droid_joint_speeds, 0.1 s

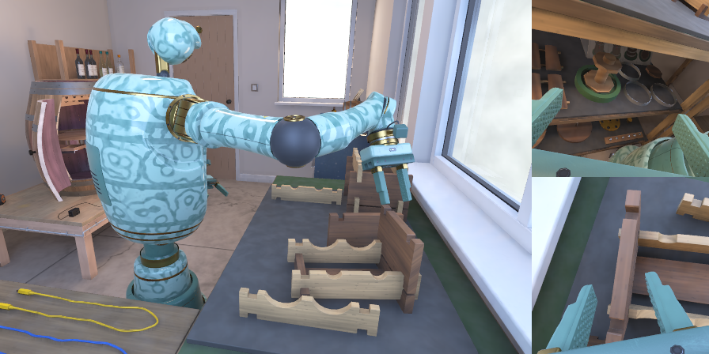R joints 78 85 -65 100 119 -141 -11, 372 -603 223, -12 -45 -88, -96 27 -1, 50. L joints -10 57 -23 107 140 -52 104, 315 202 -10, 21 -91 -36, -93 -30 20, 110. Torso joints 356. Base. Camera -269 -1002 487, 55 78 -30, 82 -57 1

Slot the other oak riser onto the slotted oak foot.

[-0.08, 0.06, 0.08, 0.29, -0.26, 0.38, -0.70, 0.55, 0.00, 0.00, 0.00, 0.00, 0.00, 0.00, 0.00, 0.00, 0.000, 0.000, 0.000, 0.00]
